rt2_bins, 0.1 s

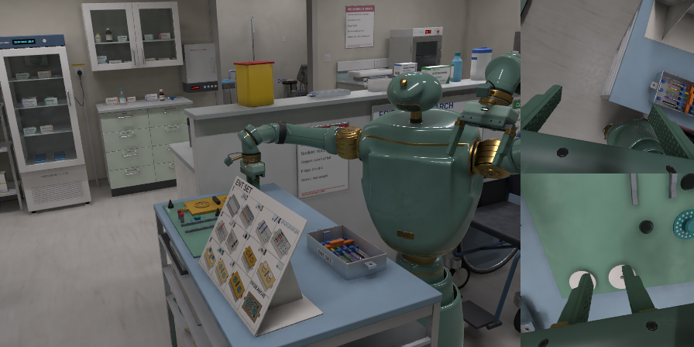R 383 -482 133, 0 1 -100, -44 -90 -1, 38. L 477 262 389, 41 -18 -89, -38 -93 1, 110. Base. Camera 1574 504 679, -75 -60 -29, -61 79 -5

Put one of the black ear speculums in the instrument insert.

0 127 110 117 128 129 129 167 128 128 128 128 128 128 0 128 128 128
